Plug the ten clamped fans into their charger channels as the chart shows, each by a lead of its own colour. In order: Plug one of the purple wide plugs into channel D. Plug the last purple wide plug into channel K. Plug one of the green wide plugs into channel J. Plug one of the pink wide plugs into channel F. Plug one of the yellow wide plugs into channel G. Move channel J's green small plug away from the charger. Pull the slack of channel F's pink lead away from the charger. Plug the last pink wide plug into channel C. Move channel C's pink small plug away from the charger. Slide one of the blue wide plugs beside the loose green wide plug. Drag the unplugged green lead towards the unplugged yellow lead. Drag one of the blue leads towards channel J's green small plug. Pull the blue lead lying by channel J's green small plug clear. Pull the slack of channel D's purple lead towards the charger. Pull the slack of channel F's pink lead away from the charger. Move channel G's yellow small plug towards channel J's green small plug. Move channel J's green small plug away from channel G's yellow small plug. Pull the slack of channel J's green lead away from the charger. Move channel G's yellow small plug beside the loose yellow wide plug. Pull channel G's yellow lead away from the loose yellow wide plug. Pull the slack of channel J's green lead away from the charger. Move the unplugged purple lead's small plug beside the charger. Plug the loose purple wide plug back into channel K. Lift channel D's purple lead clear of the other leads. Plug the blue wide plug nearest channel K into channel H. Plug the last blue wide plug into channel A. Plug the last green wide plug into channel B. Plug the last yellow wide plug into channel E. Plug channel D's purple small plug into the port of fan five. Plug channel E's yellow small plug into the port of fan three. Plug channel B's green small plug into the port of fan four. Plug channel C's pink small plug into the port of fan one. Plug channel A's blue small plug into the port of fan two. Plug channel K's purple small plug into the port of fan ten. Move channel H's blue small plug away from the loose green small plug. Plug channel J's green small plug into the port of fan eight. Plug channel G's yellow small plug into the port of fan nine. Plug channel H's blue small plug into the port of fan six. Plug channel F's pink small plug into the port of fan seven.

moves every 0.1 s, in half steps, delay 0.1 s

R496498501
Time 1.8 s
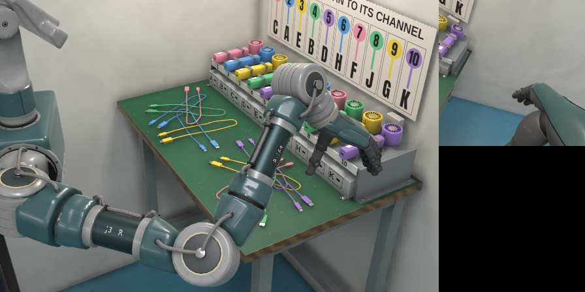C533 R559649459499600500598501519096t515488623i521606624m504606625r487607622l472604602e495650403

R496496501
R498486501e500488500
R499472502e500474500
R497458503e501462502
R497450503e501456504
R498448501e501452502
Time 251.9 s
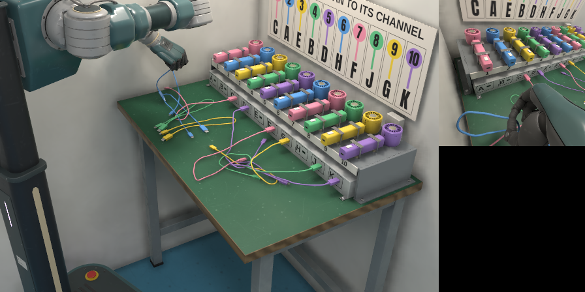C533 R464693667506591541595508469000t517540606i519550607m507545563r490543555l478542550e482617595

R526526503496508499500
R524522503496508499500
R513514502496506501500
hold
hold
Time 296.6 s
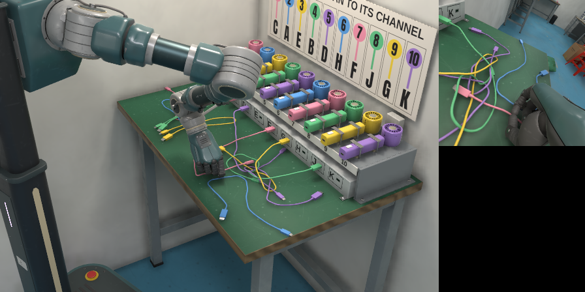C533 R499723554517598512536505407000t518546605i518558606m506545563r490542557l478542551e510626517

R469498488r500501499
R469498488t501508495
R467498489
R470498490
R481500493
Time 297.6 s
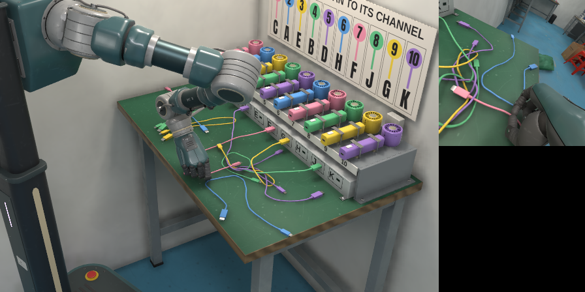C533 R490723551517598512536505407000t518545606i518558607m506546562r490543555l478543550e509628517

Ri502492496
hold
hold
Ri501492496
hold
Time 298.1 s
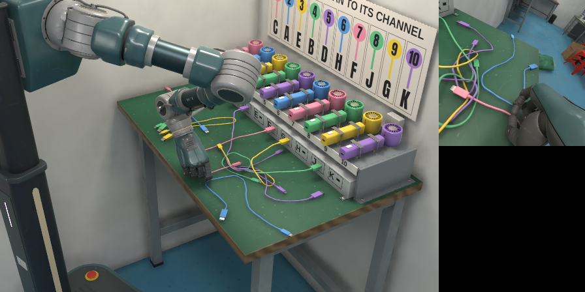C533 R490723551517598512536505407000t519545606i519559607m506546562r490543555l478543550e509628517

R496498499
R491494498
R484492496
R480492496
R480496496
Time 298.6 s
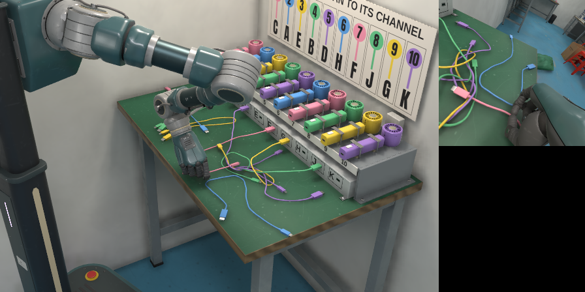C533 R489722550517598512536505407000t519545606i519558607m506546562r490543555l478543550e509628517

R479498494
R477498494
R475496495
R475498495
R477498494
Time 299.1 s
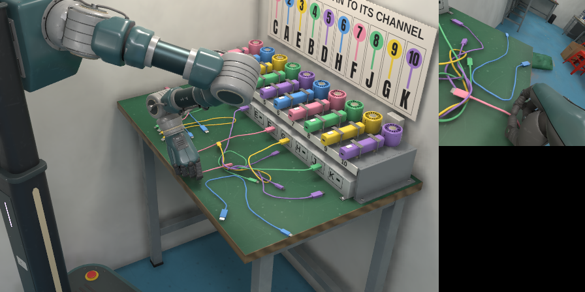C533 R484721549517598512537505407000t519545606i519558607m506546562r490543555l478543550e509630517

R479498494t501510494i501491496
R484498496t501509494i501492496l500499500
Rt501511493i502490495
Rt501513491i502488493
Rt502515490i502486492
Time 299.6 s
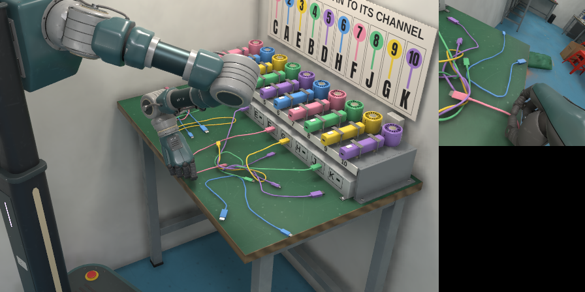C533 R481721548517598512536505407000t519545606i519558607m506546562r490543555l478542550e509631518

Rt502517487i503484490
Rt503519486i504482489
hold
Rt502515490i502486492
Rt502516488i503485491
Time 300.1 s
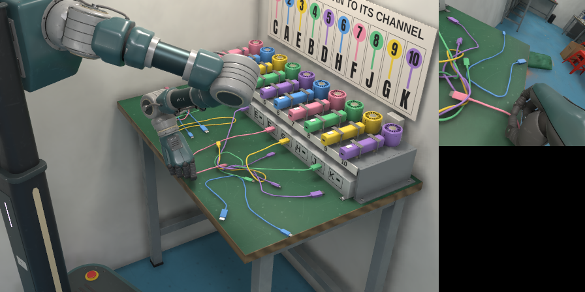C533 R481721548517598512536505407000t518546606i518558607m506546562r490543555l478542550e509631518

Rt503518486i503483489
Rt502515489i502486491r499501500
R495498497t501511493i501490495m500500499r499501499l500501499
R491494497t501509494i501491496l500501500
R486492496t501510493i501491495m500499500r500501500l501500500
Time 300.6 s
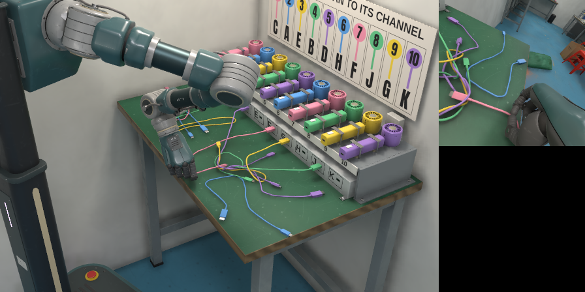C533 R481721548517598512536505407000t518545607i519558608m506546561r490543555l477542550e509631518

R484492496t501512491i502488493r500500501
R484492496t502514490i503486492m500500501
R486490496t502516488i503485491l500500501
R486490496t503518486i504483489
R486490496t503520484i504482487
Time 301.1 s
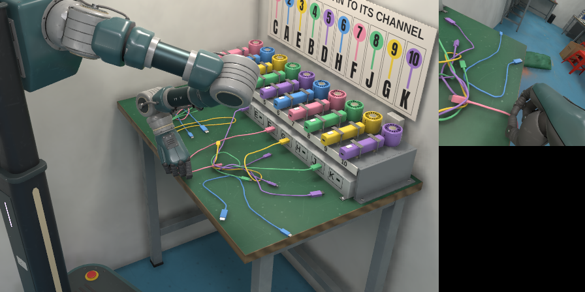C533 R478718547517598512537505407000t518546607i518558608m506545562r490543556l478542551e509632518

R486488496i504481487
R486488496
R488492495
hold
R496498499
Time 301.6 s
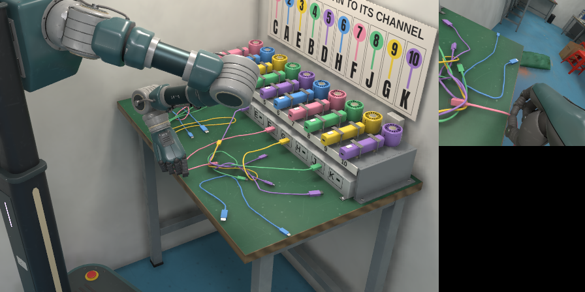C533 R475716546517598512536505407000t518546607i519558608m506545562r490543556l478542551e509632518

hold
hold
hold
hold
hold
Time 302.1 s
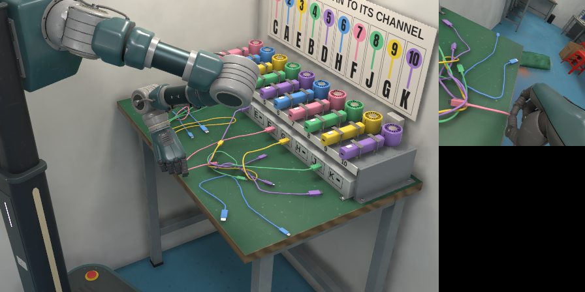C533 R475716546517598512537505407000t518546607i519558608m506545562r490543556l478542551e509632518

R502508501
R507516504
R510520505t503519486i504483489
R510518505t503517487i503484490
R509516503t502513491i503488493m500500499r500500499l501500499
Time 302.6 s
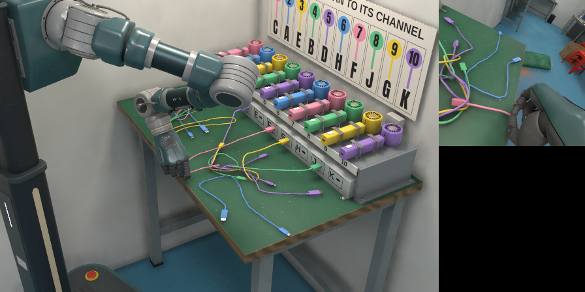C533 R477719547517598512536505407000t518546607i518558608m506545562r490543556l478542551e508632519

R507516504t501510493i502491495
R507516502
R505514503m500500501e502498506
Rl500500501
hold
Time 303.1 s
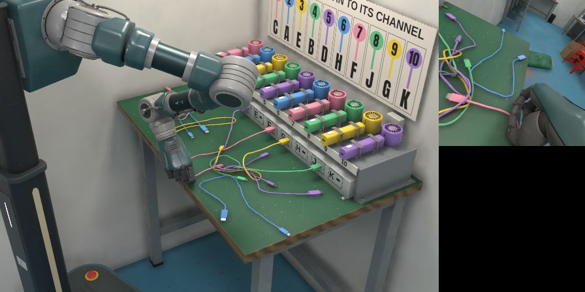C533 R479723548517598512536505407000t518546607i519558608m506545562r490543555l478542550e508633520

Rt501511492i501489494r500500501
Rt502513491i502487493
Rt502515489i503486492
Rt503517487i504484490
Rt503519486i504482489
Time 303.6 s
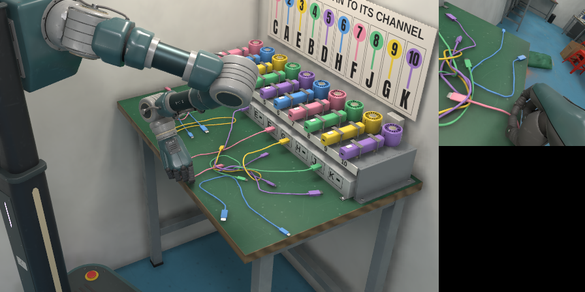C533 R479723548517598512536505407000t518546607i518558608m506545562r490543556l478542551e508633520

R498500501t503519485
Rt503520484i504481487
Rt504520484
Rt503518486i504483489m500500501
Rt501506493i502491494m500499505r500498503l501499501
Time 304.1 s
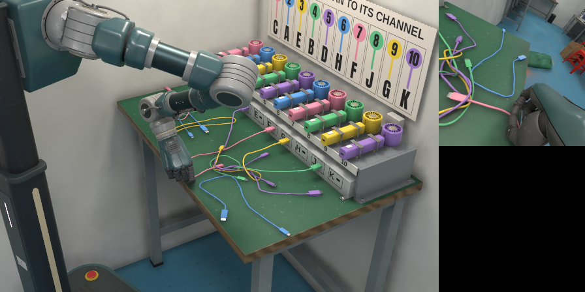C533 R479723548517598512536505407000t518546607i519558608m506545562r490543556l478542551e509633520

Rt500490499i500502499m500499506r500498507l501499504
Rt499483500i499507500m500498508r500498508l501498505
Rt499482501i498510501m500499508
Rt499489501i498507501r500499503
Rt500497500i499503501m500500502r500500502l500500502
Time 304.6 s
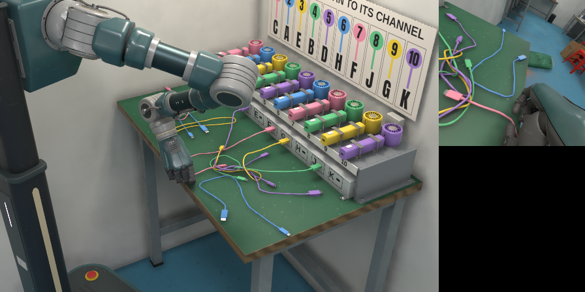C533 R480723548517598512536505407010t517529606i518565607m506543573r490541564l479540556e509633520

Rt500501500
R500494500r500500501l500500502
R502480499
R514466498499500502500
R534458496497500505500i500499500l501500501
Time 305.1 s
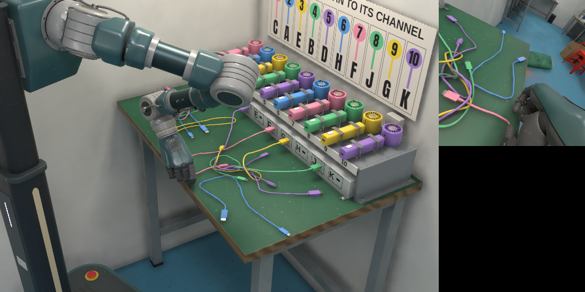C533 R480721548517598512537505407012t517528606i517566608m506543574r490540566l478540558e509632519

R550462493497500509500
R558468491497502509500
R561476488495506512500
R564486485495510512500l500499500
R554496484497510509500
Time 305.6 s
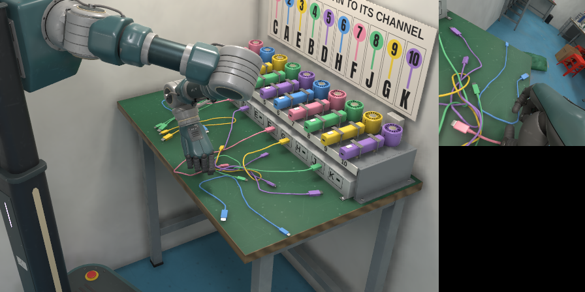C533 R494713546508599509533505406011t517528606i517566608m506543574r490540566l479540559e509621507

R528500489
R506498498
R496498501500500500500
hold
hold
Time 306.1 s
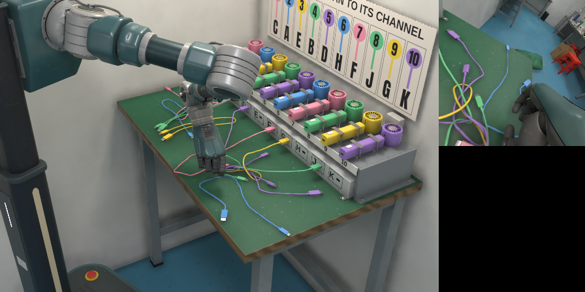C533 R499713544505600507530505405011t517528606i517566608m506543574r490540566l479539559e507618502

R497500509499526498500
R495500518501552496500
R495500526501564496500
R495500525501564498500e508500525
R495500525501564498500
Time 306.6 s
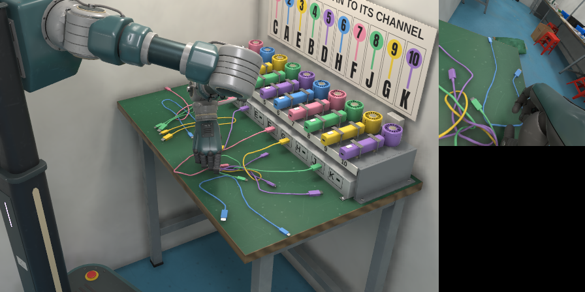C533 R499713548510599505496505400011t517528606i517565608m506543574r490540566l479539559e509620506

R495500525501566496500
R494502523501566496500
R496500522501564496500
R497500524499564496500
R497500524499560498500
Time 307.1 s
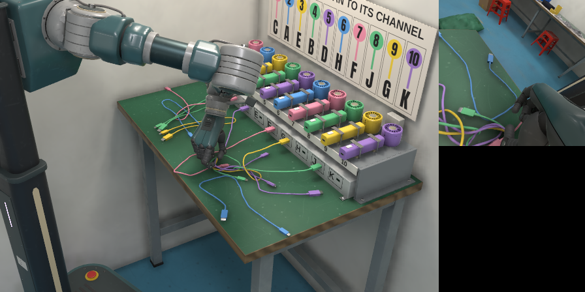C533 R499713553514599499447507416011t517528606i517565608m506543574r490540566l479539559e509621510

R496500516499538498500
hold
R496498499500502500500
hold
hold
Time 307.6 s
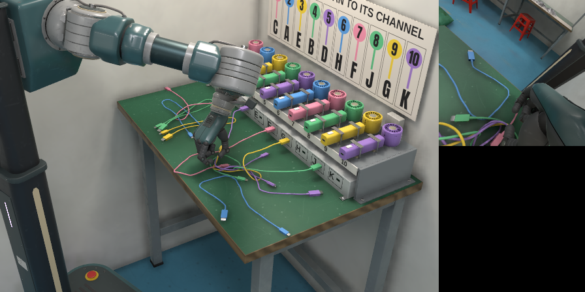C533 R498713556515599494425507434011t517528606i517565608m506543574r490540566l479539559e510622511

R501512502502496499500
R503526503501494498500
R502530501501494498500
R502526501
R500520500
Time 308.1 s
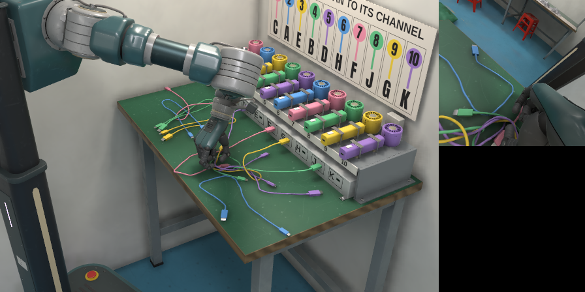C533 R500718556516599495427508432011t517528606i517565608m506543574r490540566l479539559e510624513

R498516501
R498508501
hold
R498500499
hold
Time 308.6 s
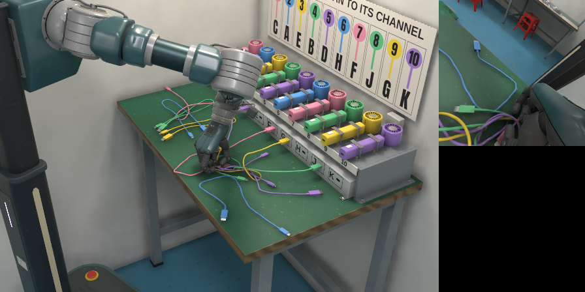C533 R500721556516599495427508432011t517528606i517565608m506543574r490540566l479539559e510625514

hold
hold
hold
Rt500505500i501495500
hold
Ri501495500
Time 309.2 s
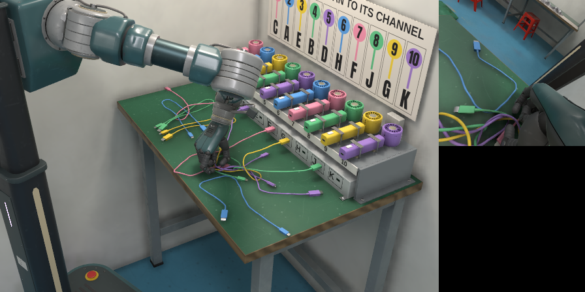C533 R500721556516599495427508432010t517529607i518564608m506543574r490540566l479539559e510625514

Rt500502500i500495500
Ri500495500
Rt500502500i500495500
Rt500503500i501495500
Rt500503500i501495500
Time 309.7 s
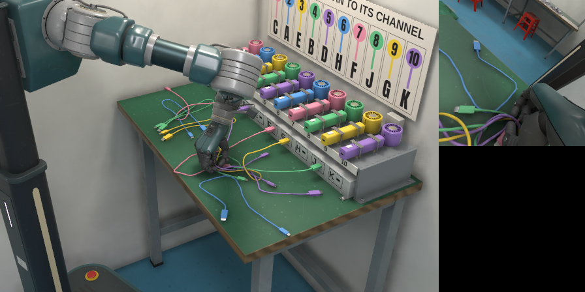C533 R500721556516599495427508432000t517534607i518556608m506543574r490540566l479539559e510625514

Rt500503500i501495499
Rt500503500i501495499
Rt500504499i501495498
Rt500505499
Rt500504498i500496497
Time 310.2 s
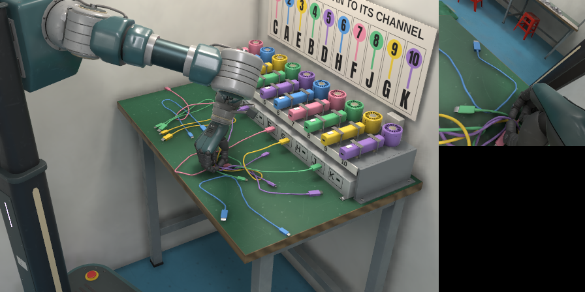C533 R500721556516599495427508432000t518537607i520551609m506543574r490540566l479539559e509625514

Rt501512493i501489492m500501498r500500497l500501498
Rt503519487i504482486m500500497l501500497
Rt503520485i504481484m500500497r500500497l501500497
Rt503519487i504483486m500500497r500500497l501501498
Rm500500497r500500497l501500498
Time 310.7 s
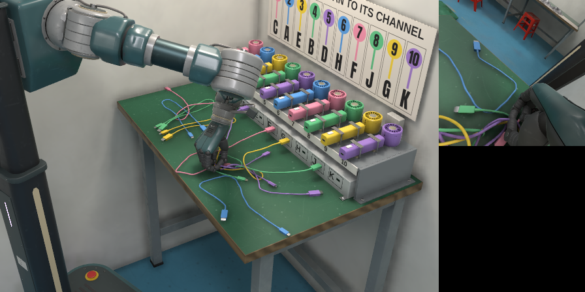C533 R500721556516599495427508432000t518540605i520548606m506543571r490540563l479539557e510625514

Rm500500497r500500497l500500498
Rm500500497r500500497l500500498
R498494501m500500497l500500498
R501488502m500500497r500501497l500501498
R504480505m500500497
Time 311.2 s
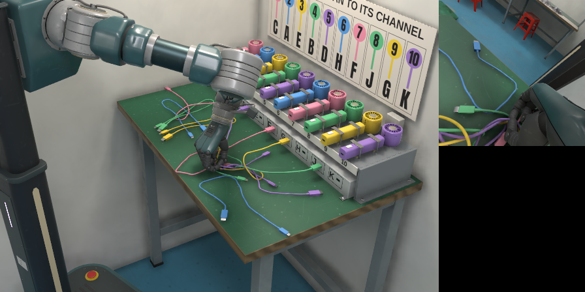C533 R500721556516599495427508432000t517540606i520549607m507544566r490540559l479540553e510625514

R506476506m500501498l500501499
R510474512m500501498r500501499l500501499
R515476514m500501499
R518482518r499501499l500501499e504492513
R520486519500498500500r499501499e505490517
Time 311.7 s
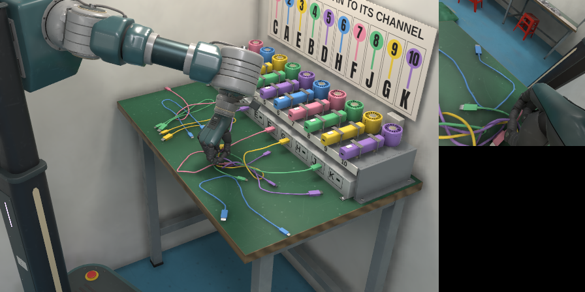C533 R502716559516599496427509432000t517540606i520549607m507545563r490541557l478541551e510623514

R523492520r500502499
R523496520
R522504518r500501500
R522508516
R519512515
